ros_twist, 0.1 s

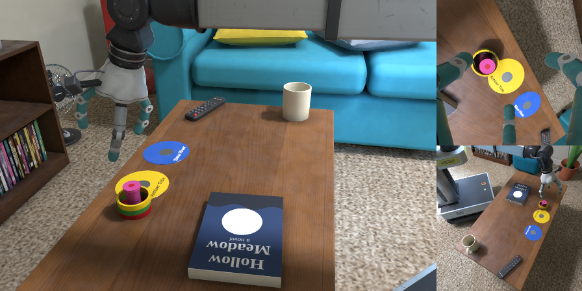R 636 -588 173, 24 -24 -94, -28 -94 17, 99, tips 0 -58 147, 50 29 147, -49 29 147. Camera 784 66 497, -43 -76 -49, -86 51 -3

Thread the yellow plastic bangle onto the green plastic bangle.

finished: true
